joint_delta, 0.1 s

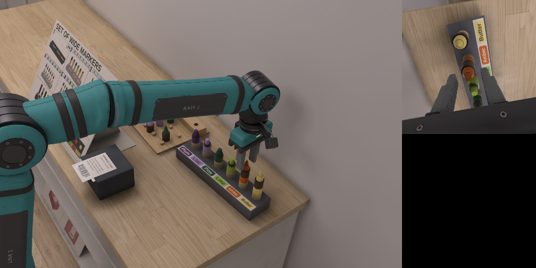R joints 10 7 95 0 79 -104, 714 -112 136, 0 0 -100, -100 -7 0, 38. Base. Camera 61 -710 971, 48 59 -65, 80 -60 5

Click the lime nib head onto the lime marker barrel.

R484488472500541526500 B500500500
